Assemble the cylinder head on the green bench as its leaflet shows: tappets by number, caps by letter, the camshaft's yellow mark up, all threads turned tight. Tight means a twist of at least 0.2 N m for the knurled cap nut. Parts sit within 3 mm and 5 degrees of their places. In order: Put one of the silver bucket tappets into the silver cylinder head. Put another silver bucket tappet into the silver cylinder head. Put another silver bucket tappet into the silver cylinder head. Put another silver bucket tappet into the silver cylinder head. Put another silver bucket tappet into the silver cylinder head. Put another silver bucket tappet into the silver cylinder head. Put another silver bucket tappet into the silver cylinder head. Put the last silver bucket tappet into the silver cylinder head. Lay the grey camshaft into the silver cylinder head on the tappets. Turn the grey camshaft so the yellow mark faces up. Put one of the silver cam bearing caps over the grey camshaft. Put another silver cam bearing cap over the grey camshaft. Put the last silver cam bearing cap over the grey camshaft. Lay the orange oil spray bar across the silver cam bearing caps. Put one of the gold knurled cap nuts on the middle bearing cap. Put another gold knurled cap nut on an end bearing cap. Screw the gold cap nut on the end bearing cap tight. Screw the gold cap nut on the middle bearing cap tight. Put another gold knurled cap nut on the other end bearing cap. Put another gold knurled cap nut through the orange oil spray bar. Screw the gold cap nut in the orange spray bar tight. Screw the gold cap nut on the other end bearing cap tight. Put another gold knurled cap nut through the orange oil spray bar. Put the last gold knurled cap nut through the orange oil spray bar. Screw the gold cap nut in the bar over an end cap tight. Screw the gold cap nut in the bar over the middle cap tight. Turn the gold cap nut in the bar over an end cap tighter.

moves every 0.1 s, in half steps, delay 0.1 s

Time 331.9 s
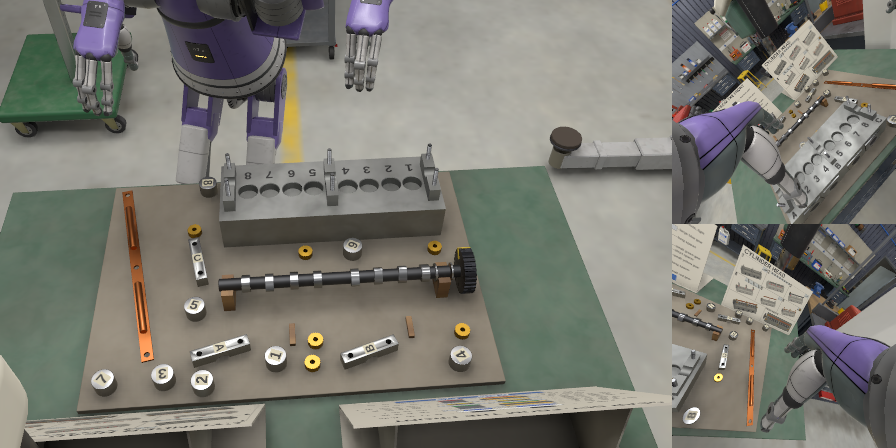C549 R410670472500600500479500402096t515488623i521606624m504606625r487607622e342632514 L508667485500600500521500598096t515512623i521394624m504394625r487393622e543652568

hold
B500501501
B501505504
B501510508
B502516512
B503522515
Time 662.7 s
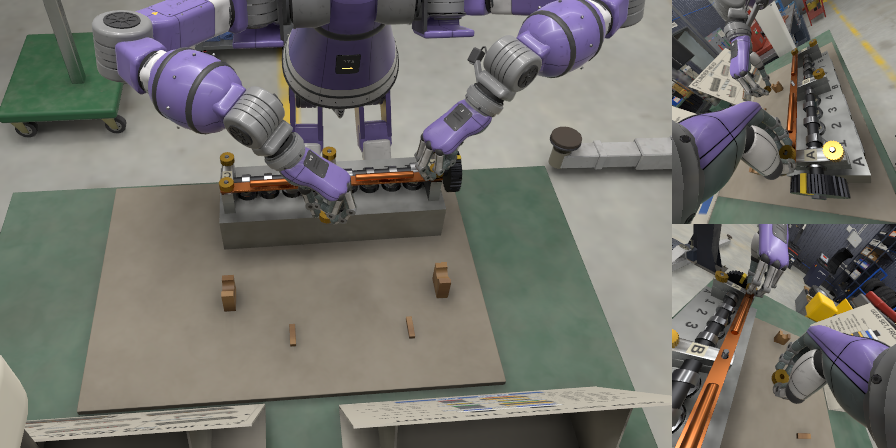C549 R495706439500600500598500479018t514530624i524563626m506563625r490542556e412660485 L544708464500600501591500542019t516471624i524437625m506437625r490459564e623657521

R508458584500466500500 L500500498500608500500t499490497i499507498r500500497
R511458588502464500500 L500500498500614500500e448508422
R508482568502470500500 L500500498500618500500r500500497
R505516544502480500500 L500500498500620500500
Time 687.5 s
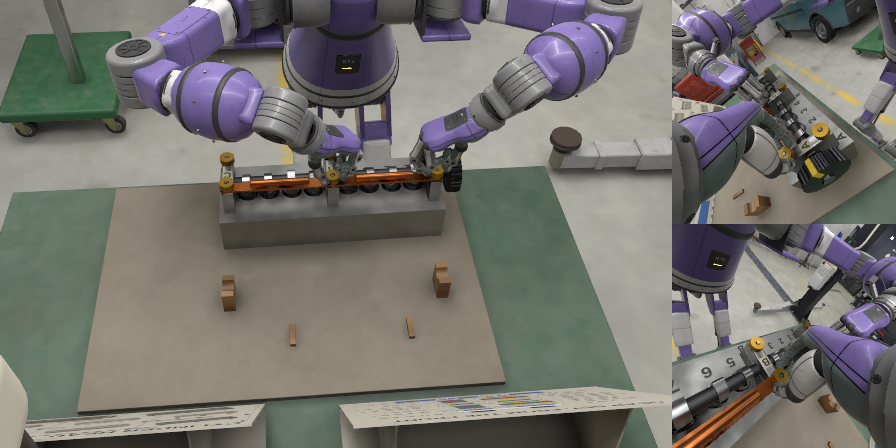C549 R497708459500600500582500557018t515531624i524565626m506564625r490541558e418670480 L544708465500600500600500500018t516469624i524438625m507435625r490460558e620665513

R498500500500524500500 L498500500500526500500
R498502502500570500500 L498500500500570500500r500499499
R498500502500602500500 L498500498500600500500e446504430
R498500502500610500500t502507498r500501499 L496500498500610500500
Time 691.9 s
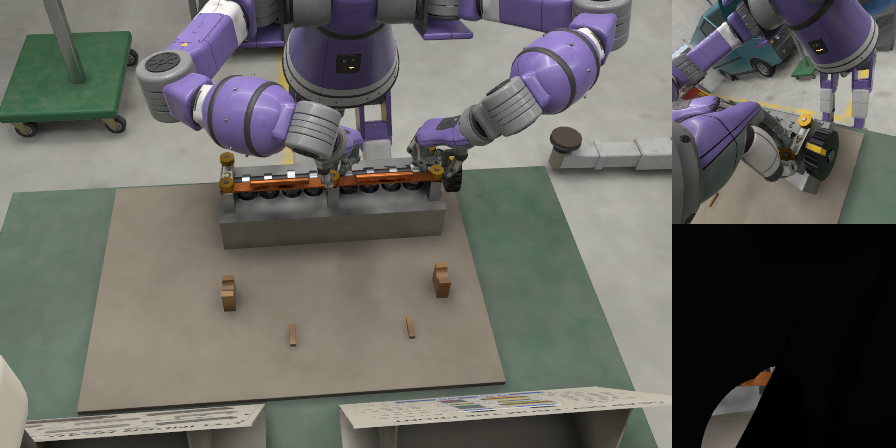C549 R498708459500600500550500586023t515530624i523568625m506569625r490540566e430672473 L544708464501600500590500457026t517474624i524435625m506432625r490460559e610656502

R498498502500612500500t501509497i500493498m500493498r500500497 L502498502500390502500i500497501r500500505
R498498500500608500500t501510497 L502498502498394502500t498501501r500500506e534474571
R500498502500598498500i499495499r500500497 L500500502498404500500t499497501i500503501m500504501
R500498502500590498500r500500497 L498500502498410500500t499496500i500505500e513480540
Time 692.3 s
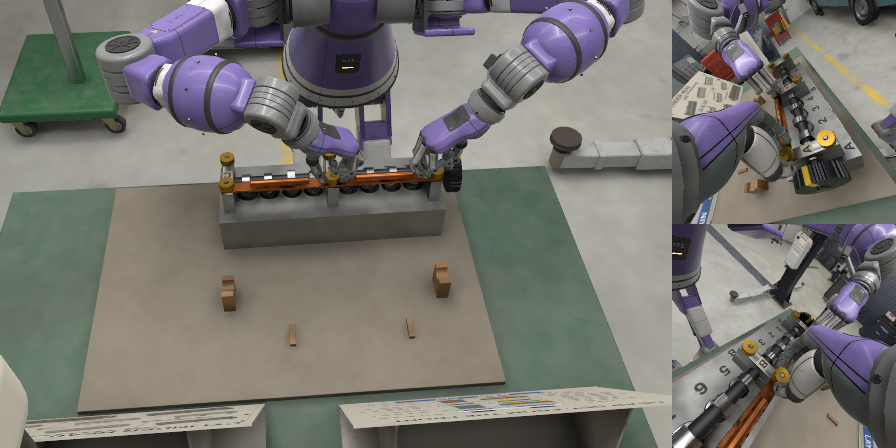C549 R497708459499600500596501526018t515532624i524566625m507565624r490540563e413670483 L544708465500600501594499533028t515474624i524432625m506432625r490460565e621653518

R500498500500584498500t501508498i499496499m500497499 L498500502498420502500t500494500i500506500m500505500e511502522
R502498500500586498500t501503500i500498500m500499500r500500501 L500498500498472502500t500497499i500501499m500502499e512532504
R502498500500588500500t500499500i501500500m500501500r500500502 L502500498500538500500t501494499i499502499m500504498r500499498
R502498500500568498500i500501500m500501500 L504502498500578498500t501491497i499503499m500506497r500500497
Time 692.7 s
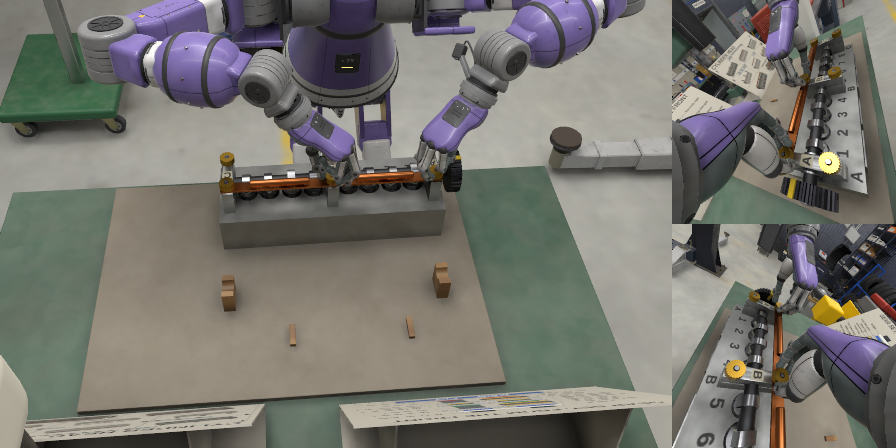C549 R497708459500600500594500465020t514531624i524565625m507565624r490540562e404666490 L543708465499600500577500563020t515470624i524437625m506433626r490460566e623653523

R502500500500502498500t501499500i500503500m500502500 L502500498500592500500t500491497r500500497
R500502500500438500500 L500500498500596500500t499491498i500505499m500507498r500500497
R500502498500402500500i500500499e517542477 L500500498500604500500t498492498r500500497
R500500496502392500500i500499500 L498500498500610500500i500503499r500500497
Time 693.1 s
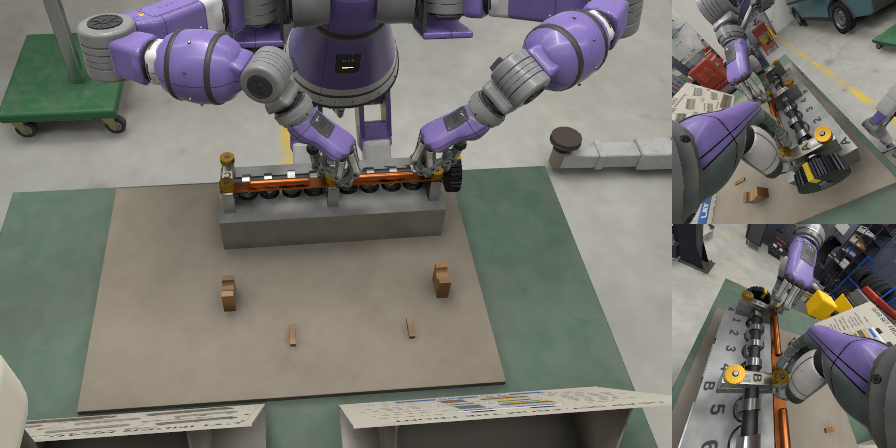C549 R497708459500600499597500474024t515529624i525568625m507567624r490540563e404665491 L544708465500600501600500503017t517469624i524439625m506435625r490460562e621659516

R500500498502388500500t500500499i500499500 L498500498500612500500t498490497m500505498r500500497e440504422
R500500498500384500500 L498500498500616500500
R500502500500380500500 L496500498500618500500r500499497
R500502500502382500500t500499501i499500501m500500501r500500503e594500445 L494500498500618500500t497491498m500503499r500499498e418500430
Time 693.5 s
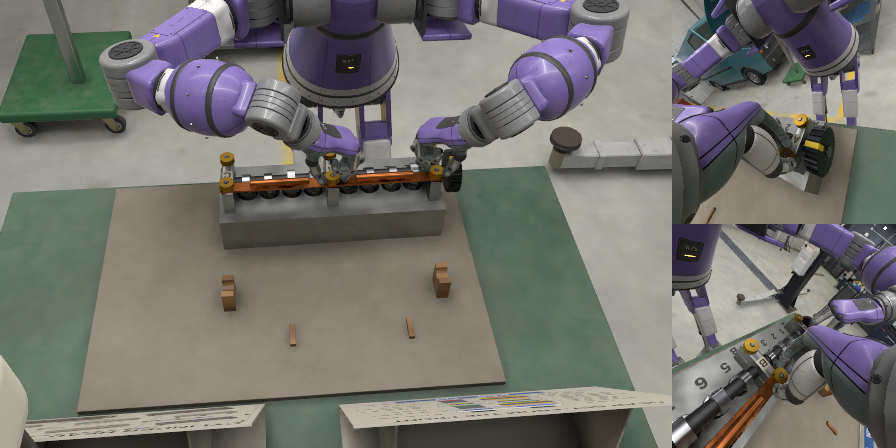C549 R497708459500600499586500551023t515529623i525567625m507567624r490540563e414672482 L544708464500600500572500430017t517470624i524440624m506436625r490460558e610661500

R500500500502382502500t500502501i499500500m500497501 L494500500500618498500t498496499i500501500m500501500r500500499
R500498502500386502500m500496501e597482461 L492500500498614498500t499500500i500499500m500499500r500501502e425478454
R500498502500450502500t500502500i500498500m499500500e544472485 L492500502500550498500t499500500m500498500e461472483
R498498502500538502500t500503499i500496500m500499499 L496500502500462496500t498500499i500498500m500497500e516482514
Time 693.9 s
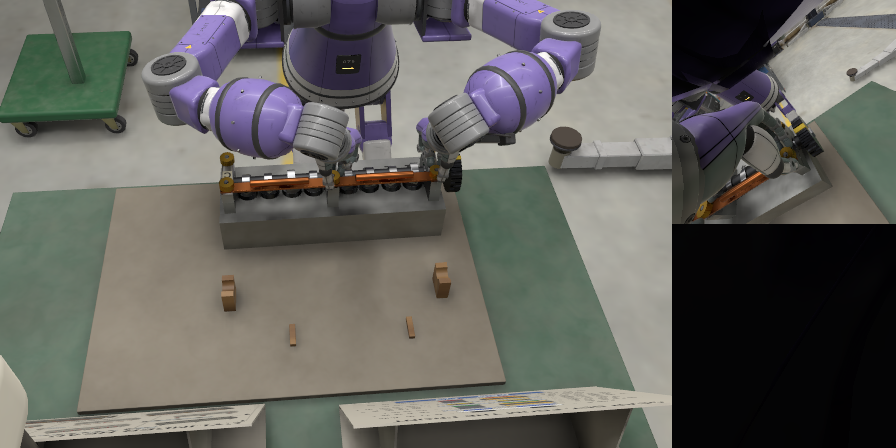C549 R498708459501600500524500597021t515530624i524568625m507565626r490540566e433672472 L544708464499600501501501400020t520472625i524438625m506436625r490460558e594660488

R496500502500598502500t501507498i499494499m500497498r500500497 L500500502498402496500t497500499i500498500m500497500
R496500502500616500500t501509497i499493498m500495498 L502500502498386498500t498501499i500497500m500496500
R498500500502586500500r500500497 L502500502500416500500m500498500
R500498500502542498500t502509497m499494498r500500497 L502498500500460500500
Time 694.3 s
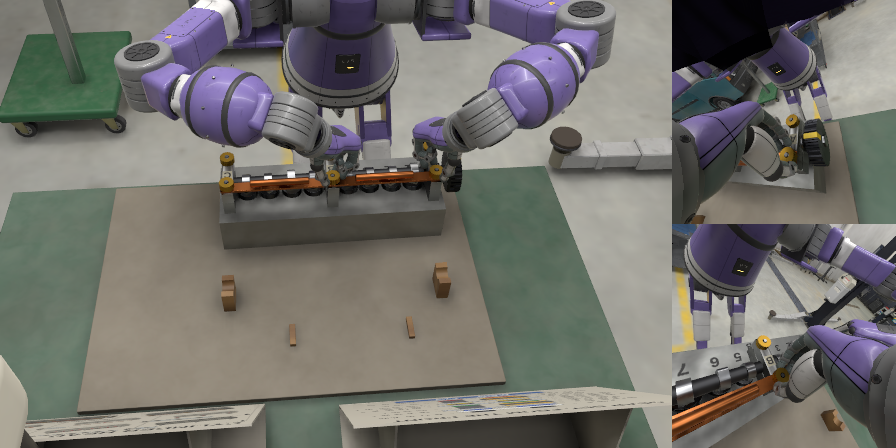C549 R497708459500600499576501565019t515532624i524566625m506565625r490540563e422670477 L543708464500600500560500420027t516475624i524436625m506432625r490460559e602659494

Rt502509498i499494499 L500500498500488500500
Rr500501497
Rm500496499r500501497
R500500500500532500500 L502500500500468500500
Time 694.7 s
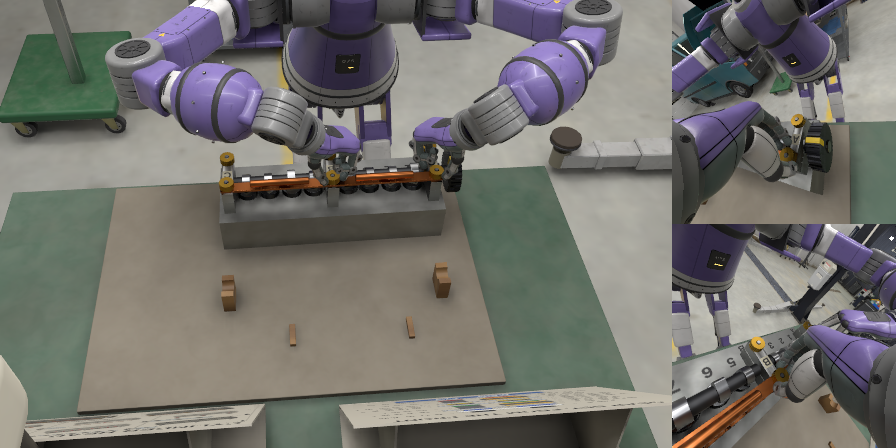C549 R497708459500600500582500557018t515531624i524565626m506564625r490541560e417670480 L543708464500600500567500426027t517475624i524435625m506431625r490460559e606660497

R500500500500578502500t501510497r500501497 L502500500500422500500
R498500502498604502500e436476552 L502500502500396500500i500499500r500500501e562490576
R500500502498610500500 L502498504500390500500t499500500i500498500r500500504
R500500502500604498500t501505499i499497499m500499499 L500498502498396500500i500497500r500500505
